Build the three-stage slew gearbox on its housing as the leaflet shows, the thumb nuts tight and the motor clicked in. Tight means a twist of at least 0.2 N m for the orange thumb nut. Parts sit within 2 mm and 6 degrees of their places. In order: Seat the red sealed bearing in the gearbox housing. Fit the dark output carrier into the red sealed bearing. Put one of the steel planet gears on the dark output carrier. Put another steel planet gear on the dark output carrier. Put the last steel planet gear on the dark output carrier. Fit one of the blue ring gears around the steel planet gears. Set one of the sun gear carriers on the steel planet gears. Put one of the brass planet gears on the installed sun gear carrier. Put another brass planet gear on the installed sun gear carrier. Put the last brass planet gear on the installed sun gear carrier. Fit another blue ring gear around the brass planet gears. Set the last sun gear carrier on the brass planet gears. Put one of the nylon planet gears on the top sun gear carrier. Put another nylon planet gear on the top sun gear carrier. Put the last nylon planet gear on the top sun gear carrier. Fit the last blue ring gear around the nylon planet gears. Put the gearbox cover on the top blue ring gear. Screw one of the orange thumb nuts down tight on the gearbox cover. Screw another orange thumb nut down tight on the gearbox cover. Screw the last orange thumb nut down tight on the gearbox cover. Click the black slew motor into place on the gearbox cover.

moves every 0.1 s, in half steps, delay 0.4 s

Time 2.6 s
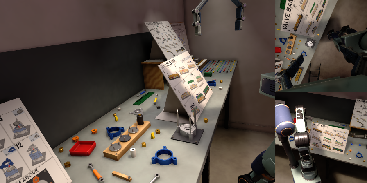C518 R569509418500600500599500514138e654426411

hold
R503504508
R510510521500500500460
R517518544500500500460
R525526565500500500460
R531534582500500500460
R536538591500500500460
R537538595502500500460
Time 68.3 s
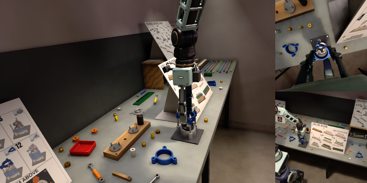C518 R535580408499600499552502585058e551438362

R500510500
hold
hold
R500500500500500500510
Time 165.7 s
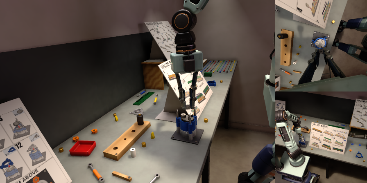C518 R536566404501600499600499498016e587431379

R501514502
R503530501e471512487
R503536501e465514486
R500534500
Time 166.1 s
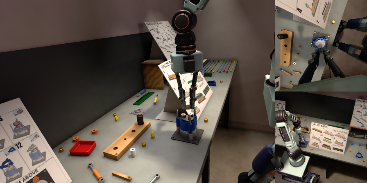C518 R536567404501600499600499498016e587431379

R500526500
R500520500
R500518500
R499518498
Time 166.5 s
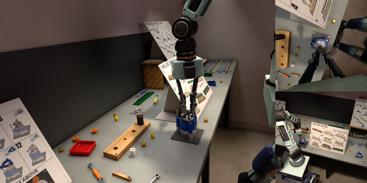C518 R537573404501600499600499498016e582433377

hold
R500502500
hold
hold
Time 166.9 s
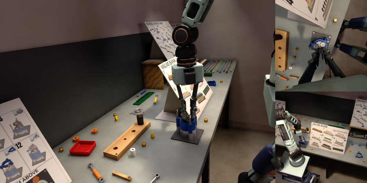C518 R537577404501600499600499498016e577435376

R500502500500500500510
R500502500500500500508
hold
hold
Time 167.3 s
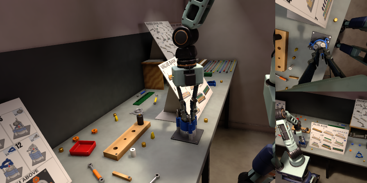C518 R536578404501600499600499498016e576435377

hold
hold
R498482501
R498464501
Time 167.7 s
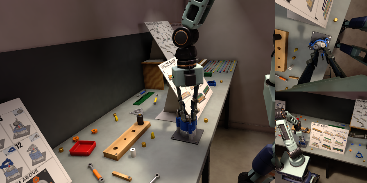C518 R536578404501600499600499498024e576436377

R501444502
R504434510500496500540
R519440538500492500540
R536460569500490500540
R547480591501486497537
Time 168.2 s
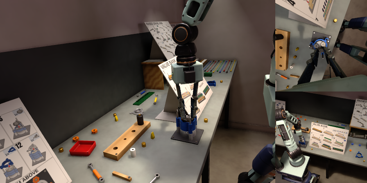C518 R536574404501600499600499498024e579434377

R552492599501484497500
R554502601502482499500
R555506603502478499500
R555508603502476499500
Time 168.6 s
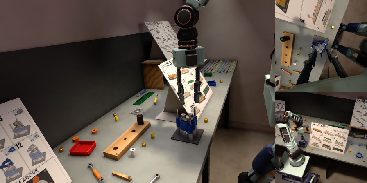C518 R540563412500600499600500503046e592429383

R552508602502476499500e461512529
R555508603502476499500
R554506601503474498500
R554508601502474499500
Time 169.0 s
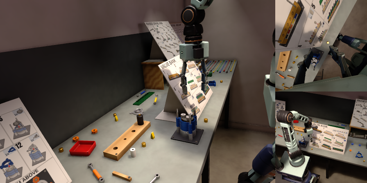C518 R552562433500600498599500517070e592429389

R554508601502472499500
R552508599502472499500
R552506599502472499500
R552506599502472499500e484530569
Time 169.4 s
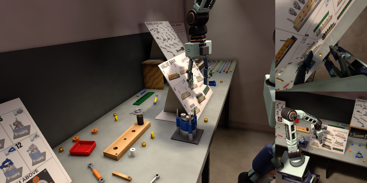C518 R563563455500600499594501534070e585431398

R552508599502472499500
R551508598502472499500
R552506599500472500500
R552506599501472502500
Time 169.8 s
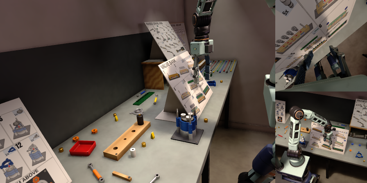C518 R574565477500600499585501553070e580437413

R552508599503472501500
R551508598503474501500e518546571
R554506601503474501500
R554508601503476501500
